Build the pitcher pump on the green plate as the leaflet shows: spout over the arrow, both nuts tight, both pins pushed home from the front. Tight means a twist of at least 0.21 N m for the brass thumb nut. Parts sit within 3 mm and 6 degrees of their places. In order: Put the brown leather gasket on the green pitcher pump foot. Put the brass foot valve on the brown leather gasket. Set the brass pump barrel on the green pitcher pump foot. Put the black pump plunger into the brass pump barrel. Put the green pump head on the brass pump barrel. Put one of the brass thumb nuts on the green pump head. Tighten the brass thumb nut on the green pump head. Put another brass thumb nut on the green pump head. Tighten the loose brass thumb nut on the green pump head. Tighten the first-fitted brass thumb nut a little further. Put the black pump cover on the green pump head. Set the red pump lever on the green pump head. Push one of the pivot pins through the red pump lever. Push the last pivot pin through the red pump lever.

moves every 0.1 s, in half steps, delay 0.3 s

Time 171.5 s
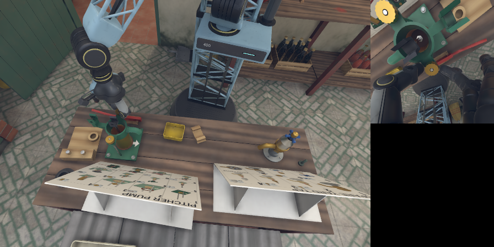C560 R444650352500600500426500568036t500469675i530609669m500529678r470611668e520507398

Rt500498501i500505496r500505495
Rr500504497
hold
R501496498
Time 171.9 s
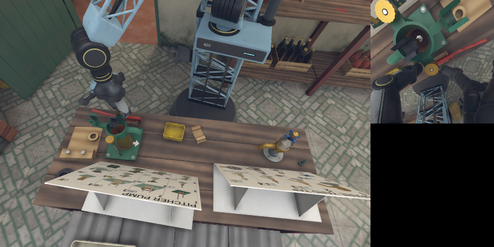C560 R444650352500600500426500568038t500467676i530624658m500529678r470622660e520507399

R501486498
R500470500
R499452502499500502500t500501500
R495440496496498503500t500497500m500505501
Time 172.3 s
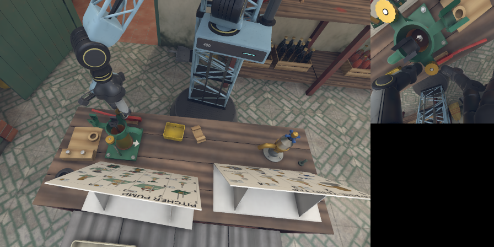C560 R444649351500600500426500568039t500467676i530624657m500529678r470624657e520506399

R486432487496494505500t500494500m500508501
R471438473492490507500t500490500m500511500
R456450457489488508500t500491500m500510500
R443468444489486508500
